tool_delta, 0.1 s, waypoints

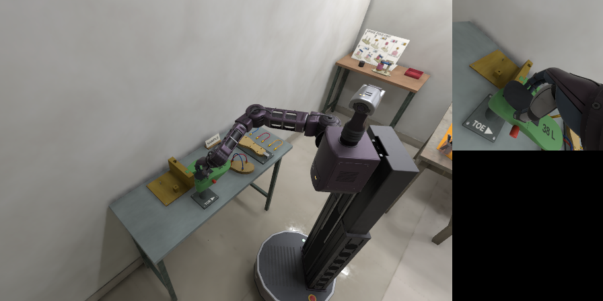R -95 941 809, -2 100 1, -71 -3 70, 48, tips 12 7 105, 20 69 105, 5 67 106, -8 35 50, -18 33 46. Base. Camera 1939, 2 70 72, 100 -2 0

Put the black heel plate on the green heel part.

R500500510500501499486t501505500i500499500m500496499r500499501l501500501 B500500499
